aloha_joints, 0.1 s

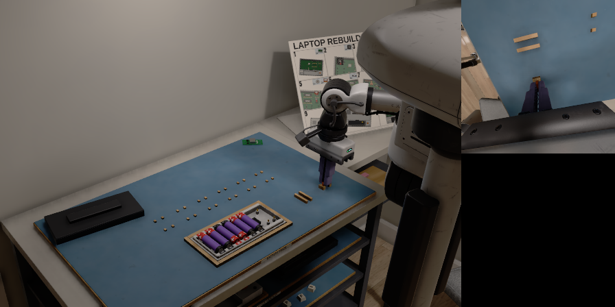R joints 82 89 -93 124 -93 88 -58, 617 -135 37, 1 0 -100, 98 18 1, 4. Torso joints 650. Camera -206 634 732, 75 -45 -50, -51 -86 1
[1.431, 1.555, -1.621, 2.172, -1.621, 1.531, -1.009, 0.04, 0.650]

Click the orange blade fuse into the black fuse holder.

[1.431, 1.555, -1.621, 2.172, -1.621, 1.530, -1.009, 0.00, 0.650]
